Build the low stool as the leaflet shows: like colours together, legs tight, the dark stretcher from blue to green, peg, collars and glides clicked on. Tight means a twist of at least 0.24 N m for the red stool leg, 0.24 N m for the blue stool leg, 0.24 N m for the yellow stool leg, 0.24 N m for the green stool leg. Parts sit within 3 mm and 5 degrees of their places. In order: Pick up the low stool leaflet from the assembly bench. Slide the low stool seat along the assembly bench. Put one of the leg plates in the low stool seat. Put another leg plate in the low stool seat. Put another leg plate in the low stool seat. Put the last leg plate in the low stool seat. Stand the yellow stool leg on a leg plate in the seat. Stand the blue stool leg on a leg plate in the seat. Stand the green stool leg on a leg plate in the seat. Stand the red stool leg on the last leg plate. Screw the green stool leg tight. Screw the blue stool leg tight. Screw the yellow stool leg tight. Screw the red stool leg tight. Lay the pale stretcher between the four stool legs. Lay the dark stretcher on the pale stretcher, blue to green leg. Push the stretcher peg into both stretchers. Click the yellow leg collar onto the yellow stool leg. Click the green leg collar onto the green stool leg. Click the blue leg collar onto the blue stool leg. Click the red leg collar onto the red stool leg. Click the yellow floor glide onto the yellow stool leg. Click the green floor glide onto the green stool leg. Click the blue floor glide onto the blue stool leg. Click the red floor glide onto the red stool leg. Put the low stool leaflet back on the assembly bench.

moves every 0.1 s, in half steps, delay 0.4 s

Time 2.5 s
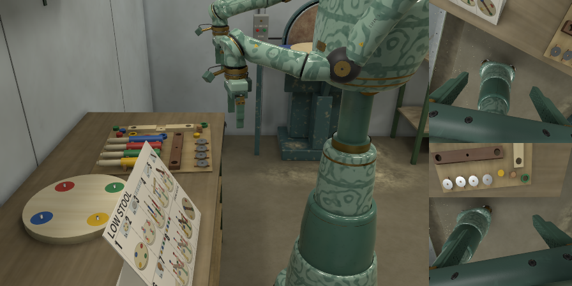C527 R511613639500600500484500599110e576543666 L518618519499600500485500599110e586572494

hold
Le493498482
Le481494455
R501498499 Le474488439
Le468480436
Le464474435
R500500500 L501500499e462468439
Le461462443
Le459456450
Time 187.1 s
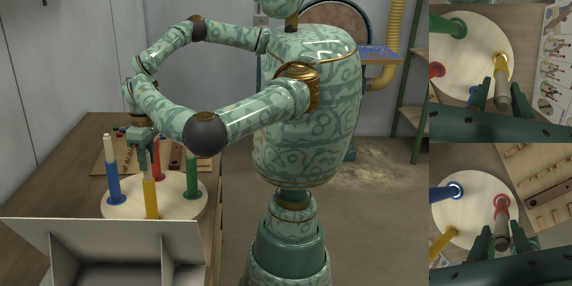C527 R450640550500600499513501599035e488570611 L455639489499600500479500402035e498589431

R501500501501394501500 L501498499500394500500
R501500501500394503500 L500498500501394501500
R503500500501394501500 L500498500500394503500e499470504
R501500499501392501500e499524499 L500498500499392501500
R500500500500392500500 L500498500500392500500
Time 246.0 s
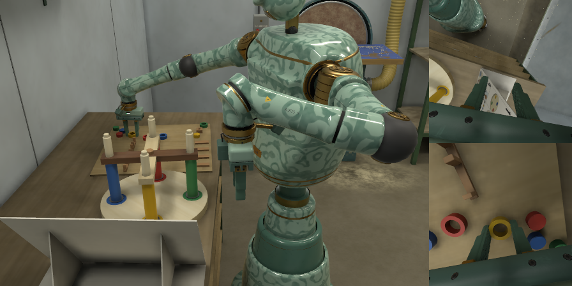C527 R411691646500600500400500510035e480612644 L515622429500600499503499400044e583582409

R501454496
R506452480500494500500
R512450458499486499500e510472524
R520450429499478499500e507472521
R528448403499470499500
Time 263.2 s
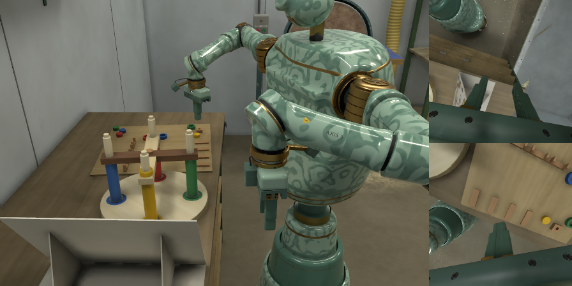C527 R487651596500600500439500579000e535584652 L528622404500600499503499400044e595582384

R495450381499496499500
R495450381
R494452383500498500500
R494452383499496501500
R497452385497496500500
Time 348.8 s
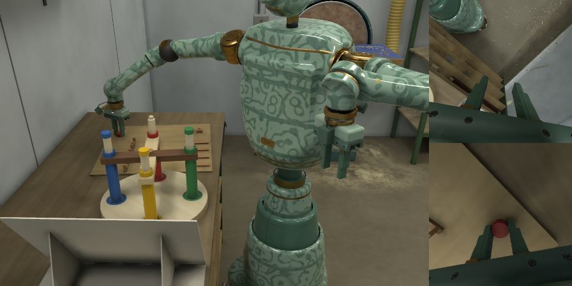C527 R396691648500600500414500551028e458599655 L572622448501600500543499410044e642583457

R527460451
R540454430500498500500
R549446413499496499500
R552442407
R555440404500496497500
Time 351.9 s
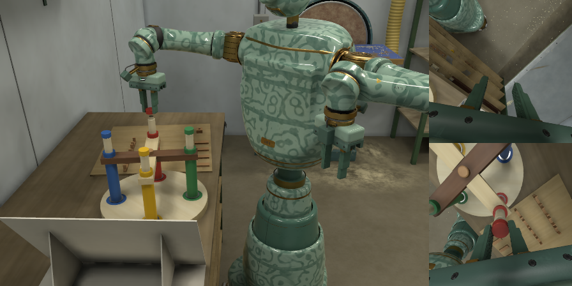C527 R450624550500600500408500540028e447579623 L572623448501600500543499410044e642583457

R501506501
R501502501
hold
hold
R501510501
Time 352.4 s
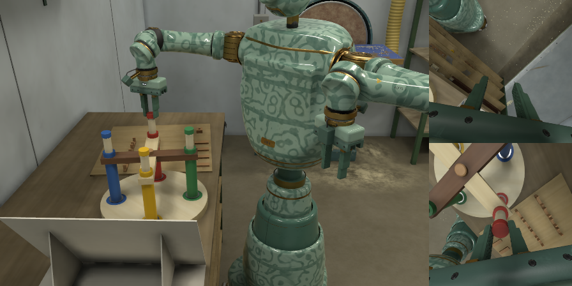C527 R450628551500600500408500540028e447581623 L572623448501600500543499410044e642583457

R501520501
R501520501
R501516501
R500504503
R500492503
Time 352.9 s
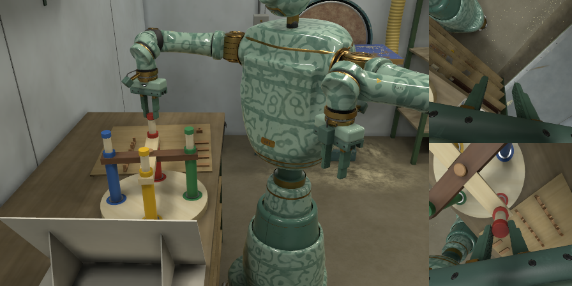C527 R451629550499600499408500540028e447581623 L572622448500600500543499410044e642583457

R501490501
hold
hold
hold
R501492501
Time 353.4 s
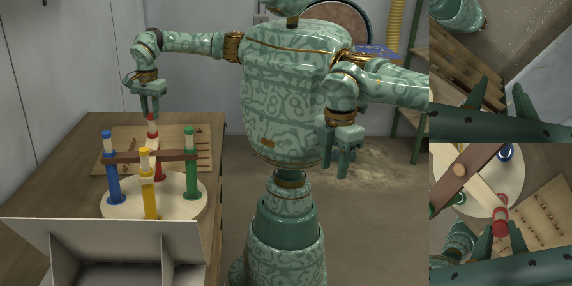C527 R450629550500600500409500540028e447581623 L572623448501600500543499410044e642583457

R501494501500500500513
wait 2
R500502503
R500498503
R501478501
R504458499
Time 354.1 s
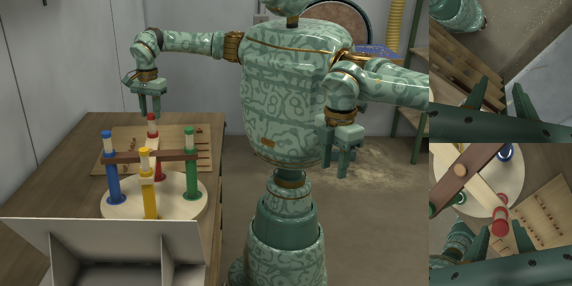C527 R450629550499600500409500540041e447580623 L572622448501600500543499410044e642583457

R516458493499504501500
R531468486499510501500
R555480474497518503500
R580486464494526503500
R591494458494530503500
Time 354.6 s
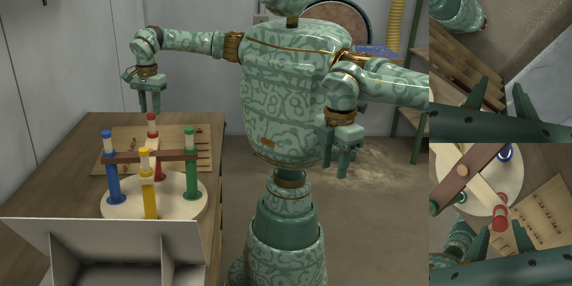C527 R451625551500600500408500540041e447578623 L572622448501600500543499410044e642583457

R594498456493530504530
R592504457493532504500
R589512460493532504500
R577534467496532504500
R560558472496532504500
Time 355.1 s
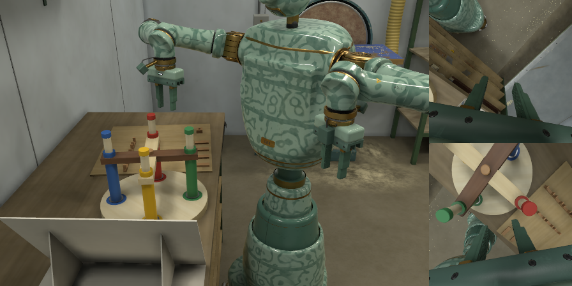C527 R465619544497600497416499555041e448570614 L572623448501600500543499410044e642583457

R544578479494532506500
R537592483494532506500e510540439 Le501500501
R536598485496532507500e512548438
R536600485496532507500
R536598485496530507500
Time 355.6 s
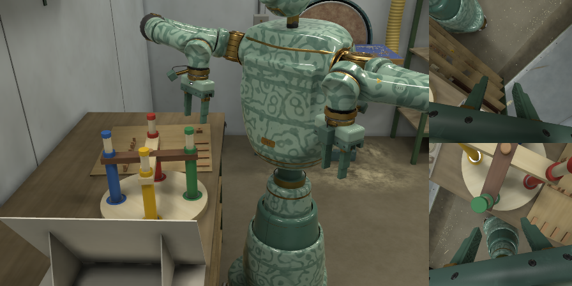C527 R488624533490599494437498577071e452565594 L572623448501600500543499410044e642583457

R534598486496530507500
R531596486496530507500
R533588488494528506500e547522434
R528566492496520504500e571448424
R516540493497514503500e594404425
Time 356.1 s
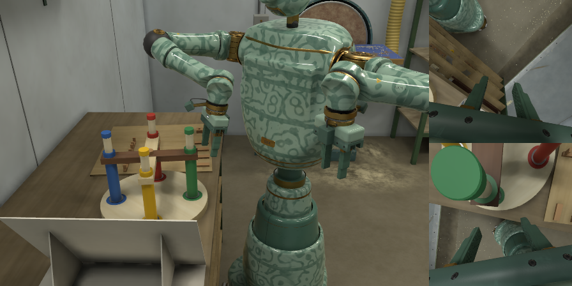C527 R498650529481598495463498593071e457576576 L572623448501600500543499410044e642583457

R504516496e570430457
Re523474489
hold
hold
R499506499
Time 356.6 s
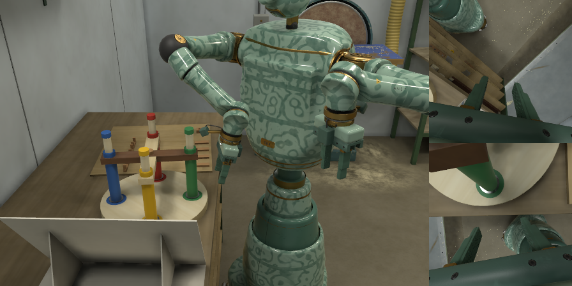C527 R506673526474597498488499599071e475571556 L572623448501600500543499410044e642583457

R497514500
R493524501
R489534500e501524493
R484544498e497536494
R484550498e489548500
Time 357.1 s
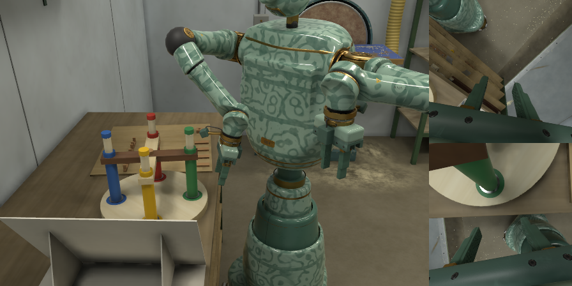C527 R506674525475597498489500599071e478568555 L572623448501600500543499410044e642583457

R483546500e479558510
R483538500497500500500e470558518
R482526498e474544520
R479516498e479528518
R477506497e481518518
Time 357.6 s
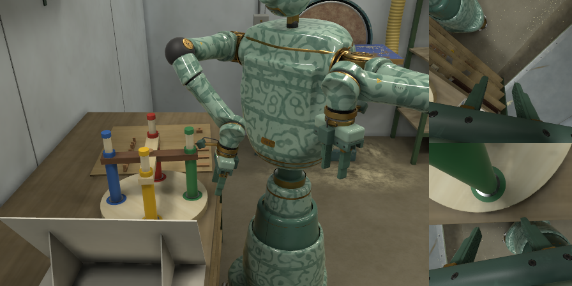C527 R503683525475597498489499599071e476577554 L572623448500600500543499410044e642583457

R476502498e479516521
R463498497e473518529
R442498495500502503500e466522539
R429500494e461530549
R422500492e463534553
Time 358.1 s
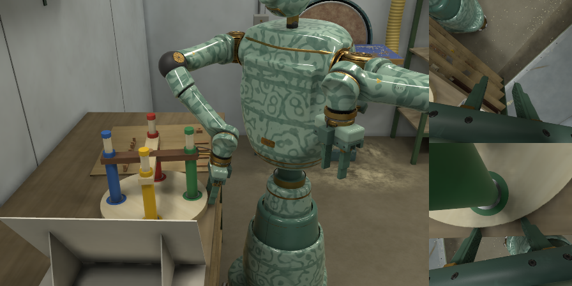C527 R497691524475597497489500599071e470588559 L572623448500600500543499410044e642583457

R418500494e470520546
R417500495
R417500492
R417498492
R414498492
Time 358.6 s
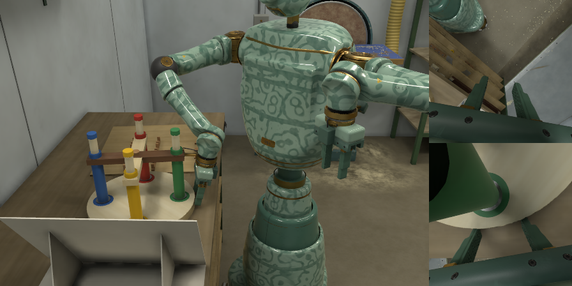C527 R485691523476597497489500599071e461595570 L572622448500600500543500410044e642583457

R417498492
R417498492
R418498494
R417498492499502504500
R417498492
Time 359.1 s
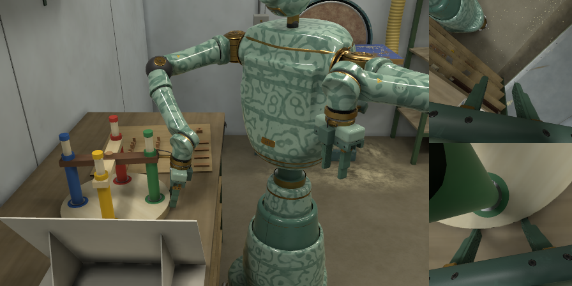C527 R464691521476597497489500599071e456596578 L572623448500600500543500410044e642583457

R424498494
R436498495
R453496495
R469494497
R496486501
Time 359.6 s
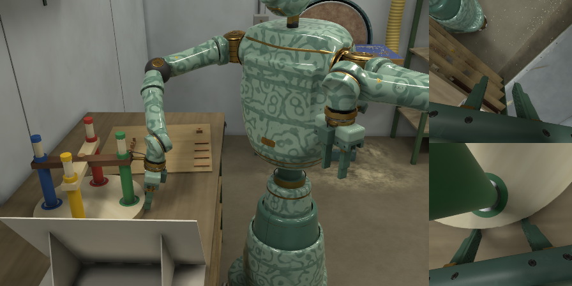C527 R444691518476597497488500599071e455599581 L572622448500600500543499410044e642583457

R517476503
R531472503
R533472502
R521482502
hold
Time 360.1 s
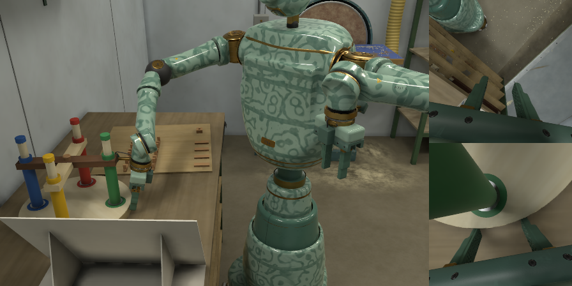C527 R435690518475597497489500599071e455600582 L572623448500600500543499410044e642583457

hold
hold
R501482501e499484499 L494498506503488500516
R501466501e496472501 L484498513507472499500
R500454500 L472496520514456497500
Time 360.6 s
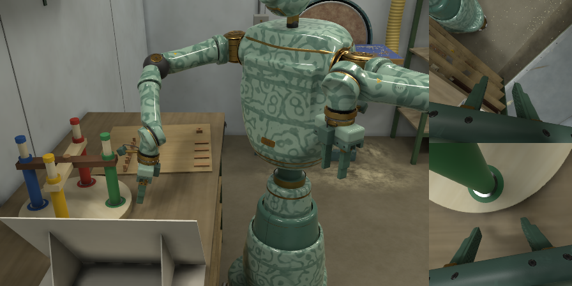C527 R441685518474597497489500599071e453595583 L572623448501600500543499410044e642583457

R500450506 L462494524520440497500
R500452528501498496500 L457494528521432496500
R502460559503496492474 L456494529521432496500
R503456589503494489500 L454494528520430497500
R503450609503492486500 L454494528520430497500
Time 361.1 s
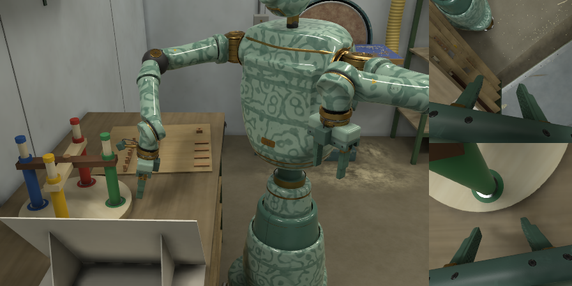C527 R441679518474597497489500599071e453590584 L569622450501600506560504420060e638582456

R505444616503490486500 L454494528520430497500
R505442619503490486500 L453494526521432496500
R503444617504492484500 L453494526523432497500
R505446616504492484500 L452494525521430499500
R505448610506492486500 L453492524520432497500e499492499
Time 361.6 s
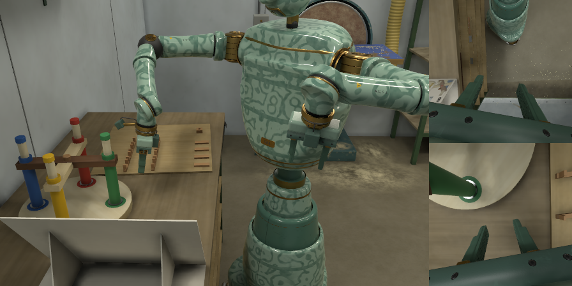C527 R441667533480598497486500599045e447581604 L557621456495597524594512469060e630580453

R503450603506492486500 L455492522521432496500
R505462579504494490500 L453494521523432497500
R504478552504496493500 L452494522523432497500
R500490525 L453494521524430496500
L455494519525432497500
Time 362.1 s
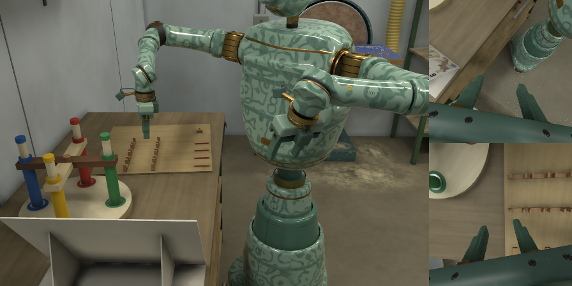C527 R442650567494600498476500597045e450577639 L543619464477591535590507542060e627579452

L453494518525432497500
L455492519525432497500e489484503
L455492519523432497500
R501498501 L455492519523434497500
R501498501499500499500 L455494519525434497500
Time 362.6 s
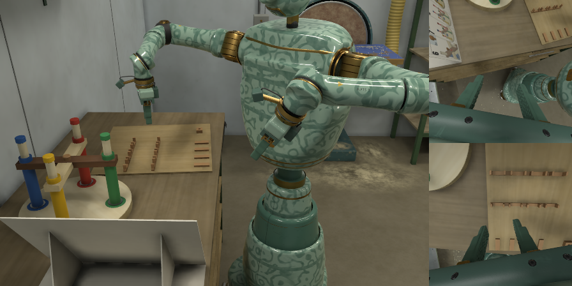C527 R442645580500600500473500596045e455579651 L530618470457584534546488588060e625578452

L456494518525432497500
L457494517523432497500
L459494515523436497500
L470496510517452497500e462466507
L482498507513468499500
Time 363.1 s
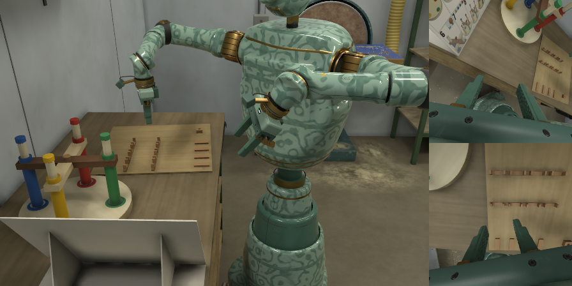C527 R442644580500600500473500596045e455579651 L517616475442579521484464592060e619573452

L491498506506484500500
hold
hold
L500498500500500500500
hold
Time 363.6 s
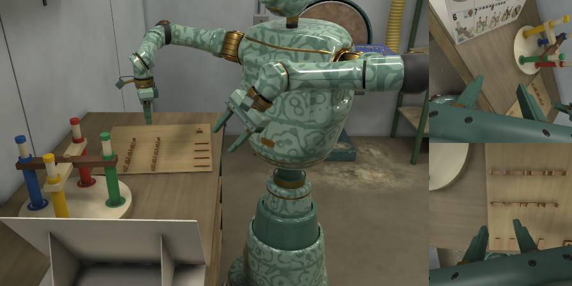C527 R442645580500600500473500596045e455579651 L507615478438578505443451566060e609565453

B502503497
B504509493
L503500497 B507515488
B510521483
B513527478
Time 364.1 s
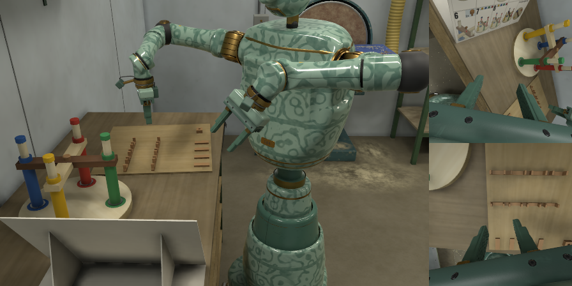C527 R442644580500600500473500596045e455579651 L506615479438578504440450562060e608565453

B515533473
B518538468
B521542464
B524547460
B526551457
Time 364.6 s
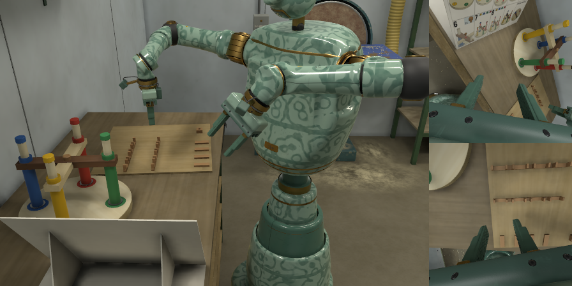C527 R446644577500600500478500598045e462579647 L505615473438578507444450566060e605565441

B527554454
B529557452
B530561449
B531562448
B533563447
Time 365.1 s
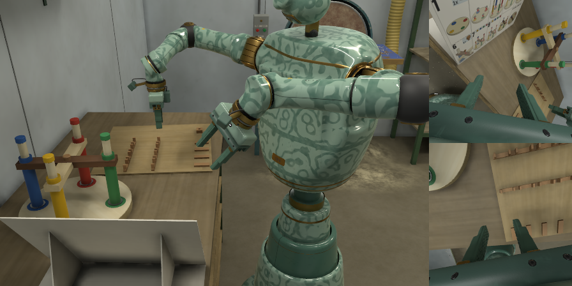C527 R455644568500600500494500600045e481579636 L496615456440578517455450574060e592565412

B533564446
B532563447
B532563447
B531562448
B530559450
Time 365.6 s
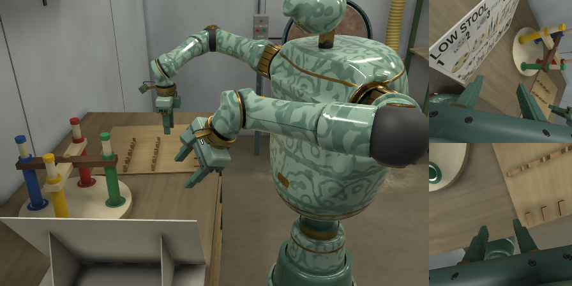C527 R464644555500600500514500599045e502579618 L483615437445578528470450581060e568565376

B529557452
B527555454
B525551457
B524547460
B521543464
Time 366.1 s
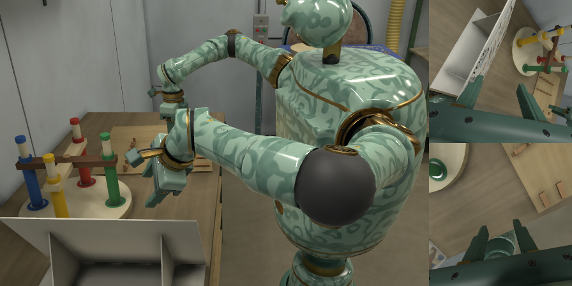C527 R471644541500600500534500594045e521579594 L465615421452578539487450585060e537565344

B519538468
B516533472
B513527478
B511522482
B507517487
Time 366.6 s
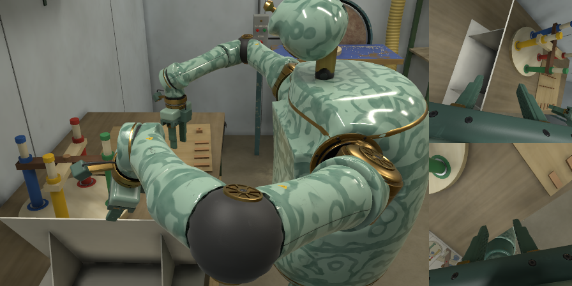C527 R474645529500600500548500588045e532579573 L450615412458578546501450586060e507565324

B504511492
hold
hold
hold
hold
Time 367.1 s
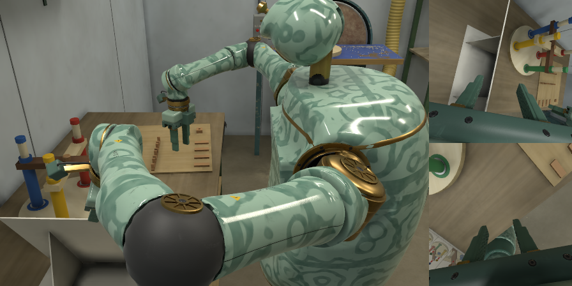C527 R476644525500600499554501584045e536579562 L443614410462579549507450586060e491565315

hold
hold
hold
hold
L496510501
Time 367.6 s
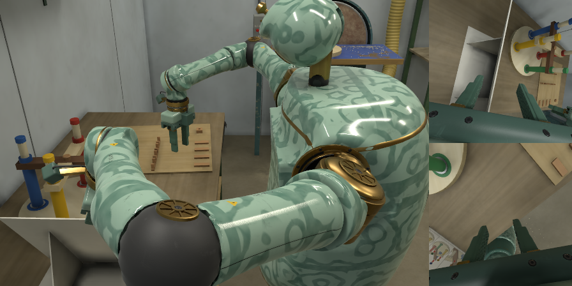C527 R475644524500600499554501584045e535579560 L442615409462578549507450586060e490565314

L494520503
L490534507
L489546511500498500500
L486550517
L484548518
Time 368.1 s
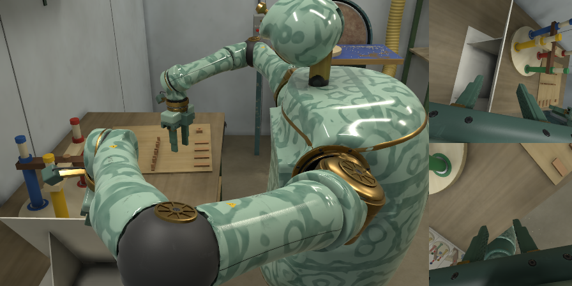C527 R475644524500600500554500584045e535579561 L442615409462578549507450586060e490566314

L483546520
L480542520
L479538521
L480536520
L484526513
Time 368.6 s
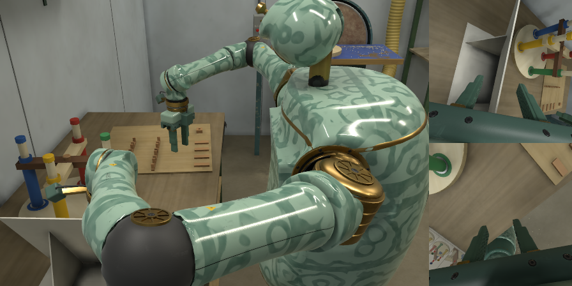C527 R475644524500600500554500584045e535579561 L439628414461579548506450586060e485571319

L489518506
hold
hold
L499502499
L499502499500500500460
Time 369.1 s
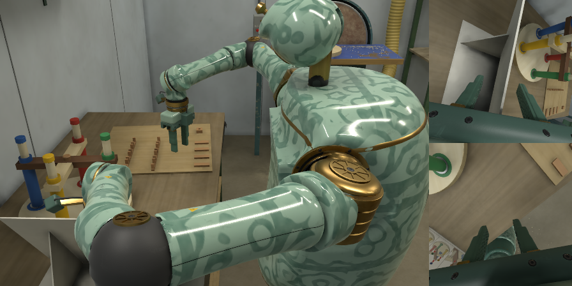C527 R475644524500600500554500584045e535579561 L435637419461579548506450586060e479576325

L497502497500500500460
L497502497500500500460
L497502497500500500480
hold
hold
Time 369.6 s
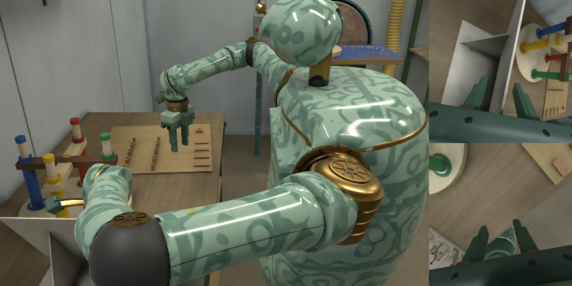C527 R475644524500600500554500584045e535579561 L434637419461578548506450586030e479577326

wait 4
L493504496
L492506494
L492506494
hold
hold
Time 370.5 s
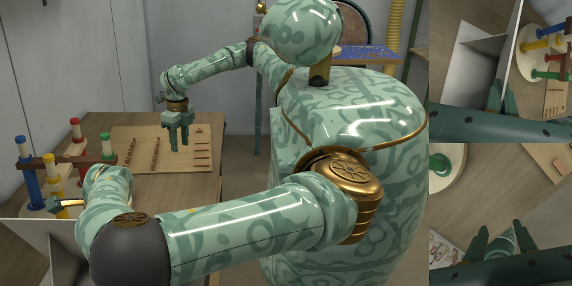C527 R475644524500600500554500584045e535579561 L434637419461578548506450586003e479577326

hold
L494500497
L494490497
L494474497
L499460499e500468506
L500450500503502500500e506462506
L499450501503504500500
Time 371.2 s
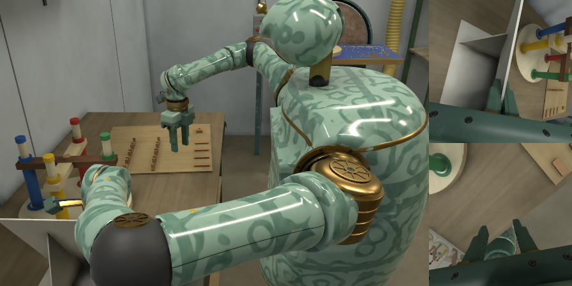C527 R475644524500600500554500584045e535579561 L434637419461578549507450586003e479577325

L499460507501508501500
L503470514501516501500
L507482521503524500500
L508492526503528500500
L511500528501532501500
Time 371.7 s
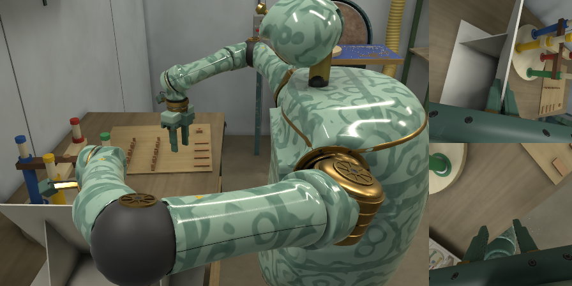C527 R475644524500600500554500584045e535579561 L434627419463579549507450586003e481570325

L512500530503534500500
L512500530501534499500
L512500527500532500500
L512502527501532501500
L514502528503532500500
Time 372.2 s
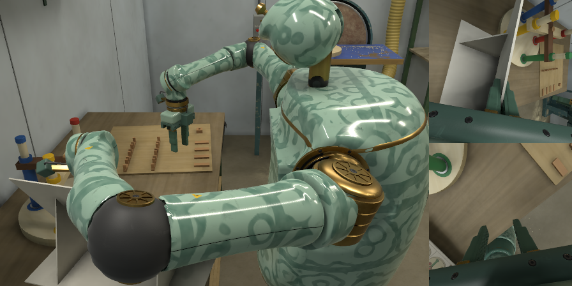C527 R475644524500600500554500584045e535579561 L437622425473579556525450583003e479571328

L514500528503534500500
L512500527503534500500
L512500527501532499500
L512500527501532499500
L514502528500534500500
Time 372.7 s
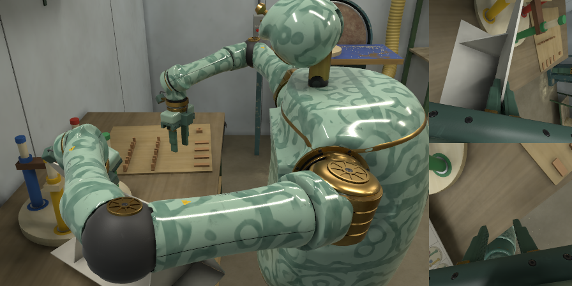C527 R475644524500600500554500584045e535579561 L441622433493579561551450570003e475577334

L514502526501532501500
L514500526503532500500
L512500524501532499500
L512500524501532499500
L512500527501532499500
